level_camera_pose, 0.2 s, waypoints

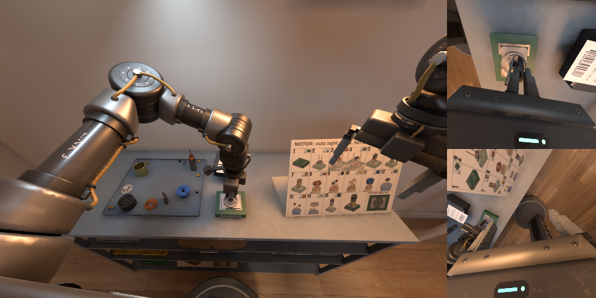R 299 248 196, 0 100 0, 70 0 -71, 110. L 32 510 314, 0 100 0, 19 0 98, 10. Base. Camera 588, 0 67 74, 100 0 0
R575562299500600500570500429110 L508628329500600500519500598010 B500500500

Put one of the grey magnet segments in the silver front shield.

L508628329500600500519500598023
